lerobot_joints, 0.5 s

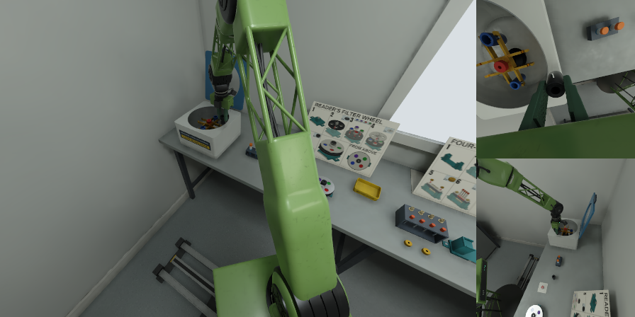R joints -6 38 99 0 43 50, 862 83 221, 0 0 -100, -69 -72 0, 28. Torso joints 672. Base. Head -12 46. Camera 18 178 794, 68 -14 -72, -21 -98 0
{"j1.pos": -5.8, "j2.pos": 37.9, "j3.pos": 99.2, "j4.pos": 0.2, "j5.pos": 43.1, "j6.pos": 49.5, "grip.pos": 27, "t1.pos": 671.6, "forward.pos": 0.0, "left.pos": 0.0, "turn_left.pos": 0.0, "pan.pos": -12.0, "tilt.pos": 46.0}

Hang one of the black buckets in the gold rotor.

{"j1.pos": -6.9, "j2.pos": 45.2, "j3.pos": 89.3, "j4.pos": 0.6, "j5.pos": 45.2, "j6.pos": 50.8, "grip.pos": 17, "t1.pos": 671.9, "forward.pos": 0.0, "left.pos": 0.2, "turn_left.pos": 0.0, "pan.pos": -11.8, "tilt.pos": 45.9}
